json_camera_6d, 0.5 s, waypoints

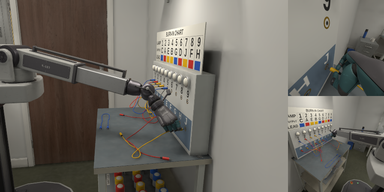R 157 161 968, 48 81 33, 27 22 -94, 0, tips 18 39 104, 19 59 103, 7 32 70, -8 29 64, -17 31 57. Base. Camera 469, 2 -97 -23
{"arm": {"position": [0.157, 0.161, 0.968], "rotation": [0.834, -0.539, 0.118, 0.274, 0.218, -0.937], "gripper": 0.000, "thumb": [0.018, 0.039, 0.104], "index": [0.019, 0.059, 0.103], "middle": [0.007, 0.032, 0.070], "ring": [-0.008, 0.029, 0.064], "little": [-0.017, 0.031, 0.057]}, "base": [0.000, 0.000, 0.000]}

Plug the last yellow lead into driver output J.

{"arm": {"position": [0.165, 0.161, 0.969], "rotation": [0.837, -0.531, 0.135, 0.291, 0.223, -0.930], "gripper": 0.000, "thumb": [0.020, 0.048, 0.098], "index": [0.021, 0.051, 0.099], "middle": [0.007, 0.032, 0.070], "ring": [-0.008, 0.029, 0.064], "little": [-0.016, 0.031, 0.057]}, "base": [0.000, 0.000, 0.000]}
